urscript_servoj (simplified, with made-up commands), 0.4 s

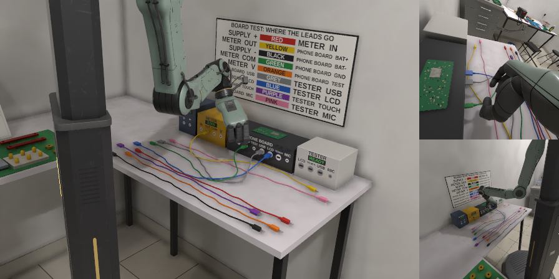R joints -46 7 90 -28 -113 138, 437 213 87, 22 12 -97, -9 -99 -14, 18, tips 22 30 129, 23 82 130, 8 53 89, -13 49 80. Torso joints 801. Base. Camera -195 -1003 643, 36 85 -38, 93 -38 3
servoj([-0.8023, 0.1233, 1.5760, -0.4882, -1.9648, 2.4162])
rq_move(214)
set_thumb([0.022, 0.030, 0.129])
set_index([0.023, 0.082, 0.130])
set_middle([0.008, 0.053, 0.089])
set_ring([-0.013, 0.049, 0.080])
set_torso([0.801])
set_base([0.000, 0.000, 0.0000])

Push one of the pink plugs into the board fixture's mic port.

servoj([-0.5001, 0.1094, 1.5949, -0.4681, -1.9655, 2.4480])
